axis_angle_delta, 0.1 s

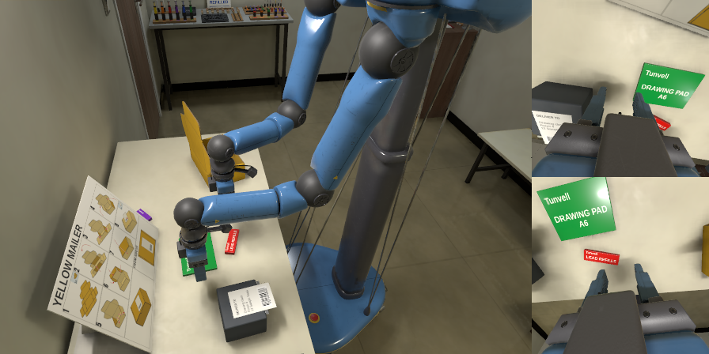R 419 49 125, 0 0 -100, 9 -100 0, 50. L 514 249 86, 0 0 -100, 9 -100 0, 50. Base. Camera 449 858 929, -15 -75 -65, -98 18 2

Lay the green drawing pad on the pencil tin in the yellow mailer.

right position: 4.4 -1.8 -2.1; rotation: -0.48 0.43 -0.76 0.1
left position: -0.1 -0.7 -1.9; rotation: -0.31 0.91 -0.28 0.1
base: 0.0 0.0 0.0
